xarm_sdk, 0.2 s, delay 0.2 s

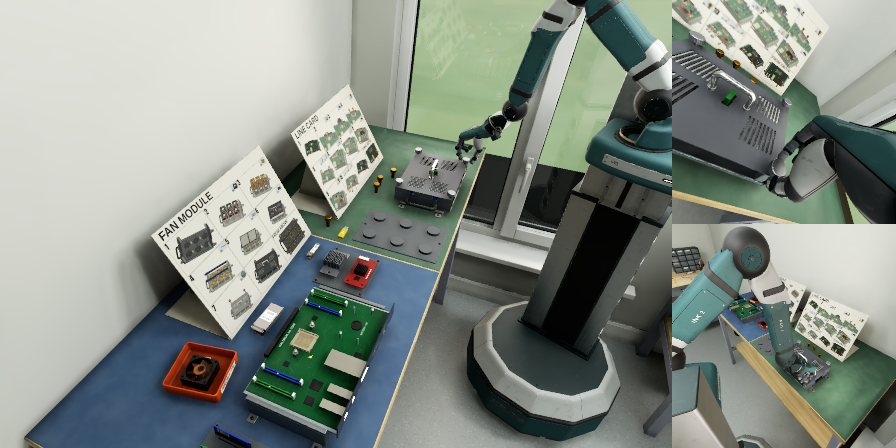R 94 -457 68, 0 0 -100, 4 -100 0, 15, tips 15 26 124, 16 67 125, 6 44 77. Base. Camera 1377 136 832, -57 -54 -62, -69 73 0
arm.set_servo_cartesian([94.0, -457.2, 68.1, 179.9, 0.0, 2.4])
arm.set_gripper_position(129)
arm.move_thumb(14.7, 26.1, 123.6)
arm.move_index(15.7, 67.0, 125.0)
arm.move_middle(6.3, 44.3, 76.6)
base.move(0.0, 0.0, 0.0)

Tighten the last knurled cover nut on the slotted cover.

arm.set_servo_cartesian([92.4, -457.6, 68.0, 180.0, 0.0, 2.2])
arm.set_gripper_position(44)
arm.move_thumb(-1.1, 33.7, 124.2)
arm.move_index(31.0, 60.3, 125.2)
